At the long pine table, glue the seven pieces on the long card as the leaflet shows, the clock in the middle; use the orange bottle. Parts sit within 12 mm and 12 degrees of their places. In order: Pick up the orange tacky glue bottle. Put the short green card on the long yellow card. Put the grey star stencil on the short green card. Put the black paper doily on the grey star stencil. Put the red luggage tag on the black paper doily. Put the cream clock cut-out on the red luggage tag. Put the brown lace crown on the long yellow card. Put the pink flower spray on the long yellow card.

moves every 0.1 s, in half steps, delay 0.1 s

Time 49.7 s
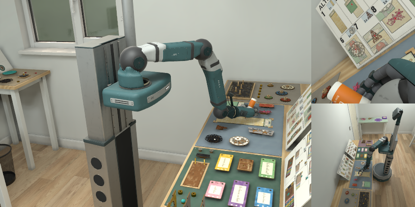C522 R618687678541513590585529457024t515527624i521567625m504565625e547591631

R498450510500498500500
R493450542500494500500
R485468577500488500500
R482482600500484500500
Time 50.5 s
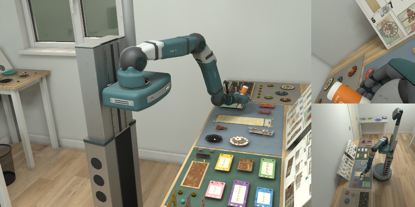C522 R612677709526513596591529471024t515527624i521567625m504565625e539587642

R481502590500488500500
R483514571500490500500t503515496
R488524551500492500500
R493530526
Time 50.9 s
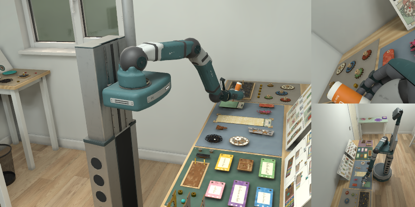C522 R609680725519513597593529478024t516527624i521567625m504565625e534595647

R499528508
R500518500
hold
hold
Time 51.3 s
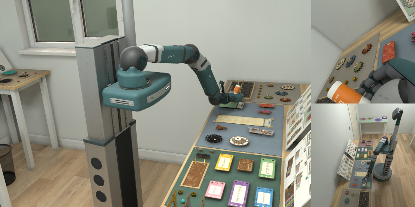C522 R608684727518513598593529479024t517527624i521567625m504565625e534600647

hold
Rt500515496
R500502500
hold
hold
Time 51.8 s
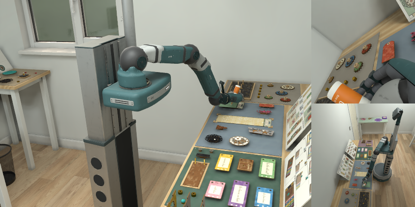C522 R608684727518513598593529479024t516527624i521567625m504565625e534600647

hold
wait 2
R499484498
R499470498
R500462500
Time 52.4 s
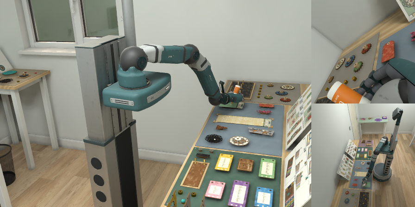C522 R608682727518512598593529479024t516527624i521567625m504565625e534597647

R500464500
R500476500
hold
hold
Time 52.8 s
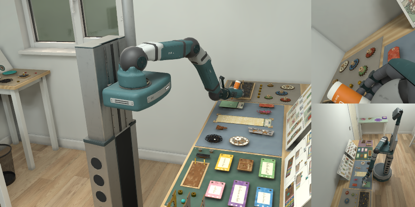C522 R608676726518513598593529479024t516527624i521567625m504565625e534592648

hold
hold
hold
R498498501
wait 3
B503500502
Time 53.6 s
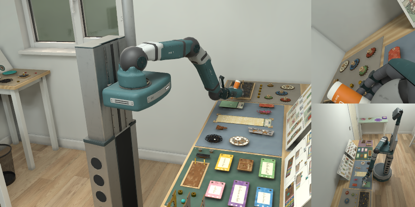C522 R608676727518513598593529479024t516527624i521567625m504565625e534591648

B513500507
B527500513
B541501519
B551501524
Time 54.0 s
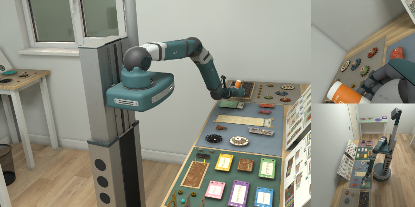C522 R613676727515513598594529482024t516527624i521567625m504565625e541591646

B559501527
R498500501 B563502528
B563502529
B559501527
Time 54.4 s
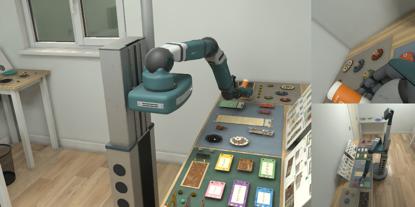C522 R624676728506512599595529490024t516527624i521567625m504565625e560592641

B551501522
B541501520
R499498498 B528501513
B514500505
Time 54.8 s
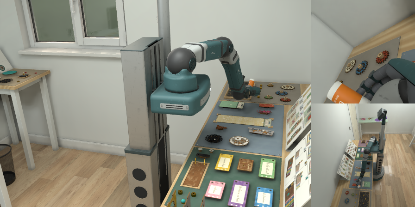C522 R632676730501513599596529496024t516527624i521567625m504565625e573592639

hold
hold
hold
hold
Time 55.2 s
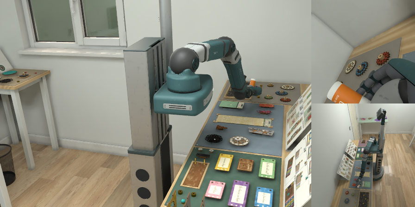C522 R633676729501513599596529496024t516527624i521567625m504565625e574591639

R518500490500502500500
R537500482500506500500
R555502473500508500500
R563504469500510500500
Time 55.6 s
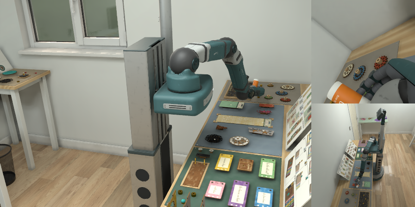C522 R640676726505513599595529492024t516527624i521567625m504565625e576593637

R564506468499510498500
R557512472499508498500
R543520477500506500500
R527528486500504500500
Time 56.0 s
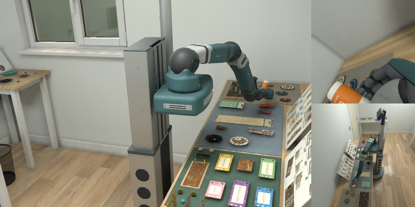C522 R651679721510513599595528486024t516527624i521567625m504565625e580598633

R516526492
R506522495500502500500
R502512496
hold
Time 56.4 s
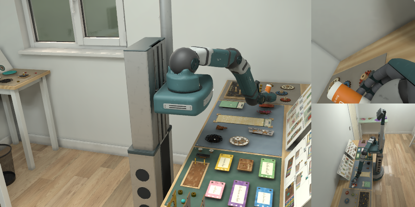C522 R653684720512513598595528485024t516527624i521567625m504565625e580604632

hold
R500500500
hold
R499496498
R497476490496500495500
R495456475487498487500
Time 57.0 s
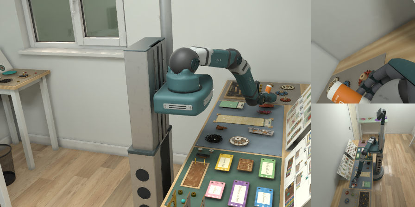C522 R653683720512513598595528485024t516527624i521567625m504565625e581601632

R492456442468494474500
R483472410453490461500
R479482393442488454500
R477486387438486453500
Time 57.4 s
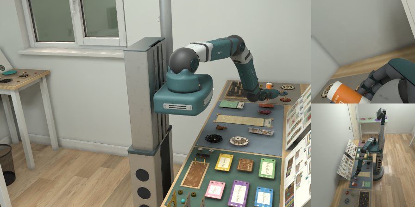C522 R651677705512535593599503486024t516527624i521566625m504565625e585581629

R477488387435484452500
R474488387434482454500
R474490387432482455500
R474490387433482456500
